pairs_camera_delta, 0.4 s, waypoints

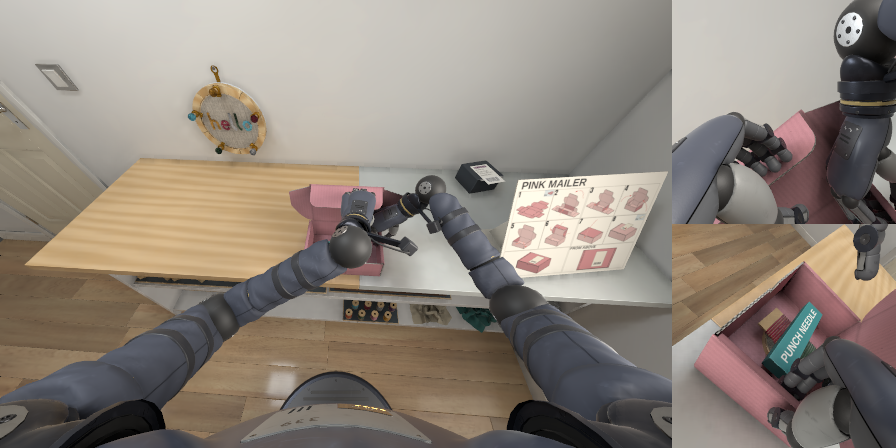R 138 56 706, 0 64 77, -100 7 -6, 3, tips 15 38 123, 20 57 125, 4 55 125, -13 53 121, -28 54 110. L 75 -25 590, 9 18 98, -17 97 -16, 42, tips 15 -18 125, 21 -76 126, 4 -74 126, -13 -76 121, -27 -78 109. Base. Head 0 50. Camera 632, 0 -64 -77

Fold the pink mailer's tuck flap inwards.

R: position x=+0 y=+2 z=+3 rotation rx=-0.3 ry=+0.3 rz=+0.0 grip=-3 thumb thumb_x=+4 thumb_y=+37 thumb_z=-22 index index_x=+0 index_y=-22 index_z=-10 middle middle_x=+1 middle_y=-9 middle_z=-5 ring ring_x=+1 ring_y=-7 ring_z=-3 little little_x=+1 little_y=+0 little_z=+0 | L: position x=+0 y=-48 z=-41 rotation rx=-0.2 ry=+0.0 rz=+0.0 grip=+1 thumb thumb_x=+0 thumb_y=+0 thumb_z=+0 index index_x=+0 index_y=+1 index_z=-1 middle middle_x=+0 middle_y=-2 middle_z=+1 ring ring_x=+0 ring_y=+0 ring_z=+0 little little_x=+0 little_y=+0 little_z=+0 | base forward=+0 left=+0 turn_left=+0.0 | head pan=+0.1 tilt=+0.0
